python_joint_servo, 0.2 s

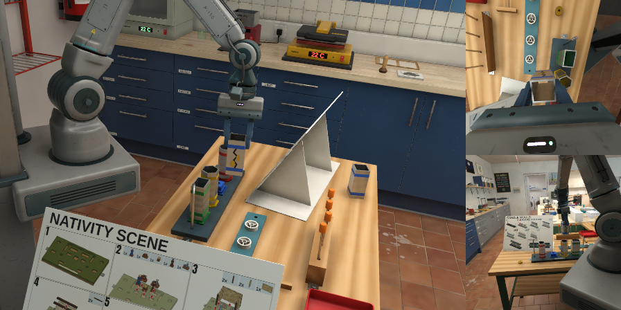R joints -5 21 -45 120 10 45 85, 383 -250 232, -8 -11 -99, -76 65 -1, 44. Torso joints 575. Base. Camera -248 -1070 714, 54 71 -45, 82 -57 8
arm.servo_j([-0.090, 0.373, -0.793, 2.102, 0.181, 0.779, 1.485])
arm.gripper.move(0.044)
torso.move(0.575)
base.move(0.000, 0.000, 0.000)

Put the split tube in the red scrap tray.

arm.servo_j([0.095, 0.430, -0.742, 2.044, 0.223, 0.756, 1.256])
arm.gripper.move(0.034)
